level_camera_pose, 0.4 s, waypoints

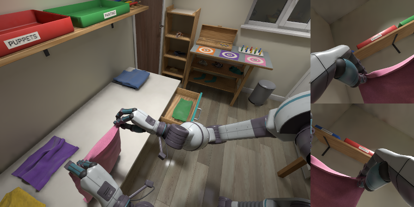R -136 490 404, -88 41 25, -38 -91 17, 0, tips 22 45 154, 31 63 155, 7 64 155. L -226 489 204, -78 42 46, 39 91 -16, 4, tips 22 -48 154, 31 -66 156, 6 -79 151. Base. Camera 1649, 3 68 73, 100 -4 0
R466623351412541525462409517000t500500500i500500500m500500500 L444622301422542546539591484004t500500500i500500500m500500500 B500500500

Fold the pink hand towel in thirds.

R475608367412541525463409518000t504542481i497474487m500487493 L453607317422541547538591484000t505462482i496530486
